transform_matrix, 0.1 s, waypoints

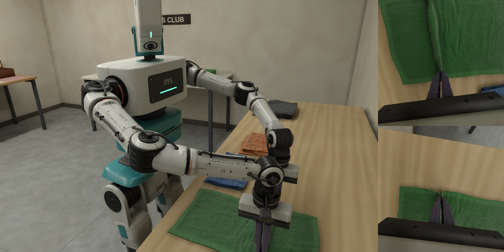R 585 -180 832, 0 0 -100, -99 -14 0, 4. L 556 35 831, 0 0 -100, -99 -14 0, 5. Base. Camera 740 -756 1436, -52 77 -36, 84 55 -3
right matrix: 0.139 -0.990 0.000 0.585 -0.990 -0.139 0.002 -0.180 -0.002 0.000 -1.000 0.832; gripper: 0.004
left matrix: 0.139 -0.990 -0.001 0.556 -0.990 -0.139 0.001 0.035 -0.002 0.001 -1.000 0.831; gripper: 0.005
base: 0.000 0.000 0.000

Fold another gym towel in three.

right matrix: 0.131 -0.991 0.004 0.572 -0.991 -0.131 0.000 -0.183 0.000 -0.004 -1.000 0.852; gripper: 0.000
left matrix: 0.150 -0.989 0.000 0.544 -0.989 -0.150 -0.007 0.033 0.006 0.001 -1.000 0.851; gripper: 0.004
